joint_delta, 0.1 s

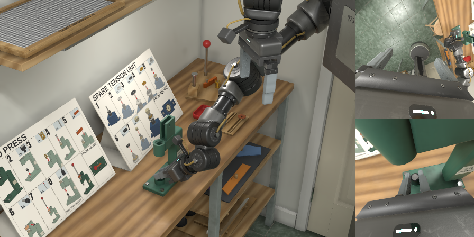R joints 57 -1 -90 37 -43 -71 -24, 674 -189 53, 53 -59 -61, -75 -67 0, 20. L joints 141 8 -144 63 -85 63 122, 576 262 618, 0 0 -100, 0 -100 0, 110. Torso joints 930. Camera 1035 1192 1189, -25 -80 -54, -96 29 0

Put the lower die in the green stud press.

R499499494495508505497480 L499499498498500502499500
